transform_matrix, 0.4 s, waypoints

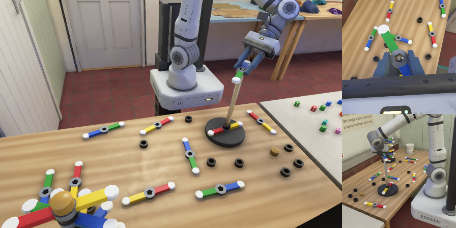R 419 70 1191, 25 -66 -71, -94 -35 0, 34. Base. Camera 983 -379 1522, -73 26 -63, 30 95 5
matrix: 0.247 -0.937 0.246 0.419 -0.663 -0.348 -0.663 0.070 0.707 0.000 -0.707 1.191; gripper: 0.034
base: 0.000 0.000 0.000

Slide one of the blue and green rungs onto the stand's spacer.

matrix: 0.247 -0.937 0.246 0.420 -0.663 -0.349 -0.662 0.071 0.706 0.001 -0.708 1.033; gripper: 0.030
